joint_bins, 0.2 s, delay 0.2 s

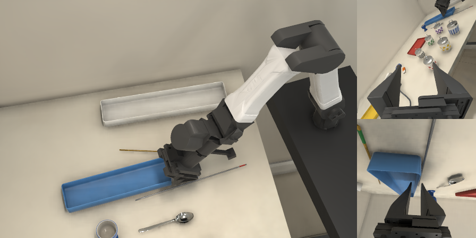R joints 4 17 129 -8 93 5, 476 -272 33, 67 0 -74, 2 100 2, 22. L joints -57 5 142 66 17 22, 274 324 182, 72 -65 -24, -65 -53 -54, 75. Camera 638 286 1329, -15 -48 -86, -95 31 -1

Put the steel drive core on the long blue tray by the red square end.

128 114 129 143 128 128 76 128 128 128 128 128 128 255
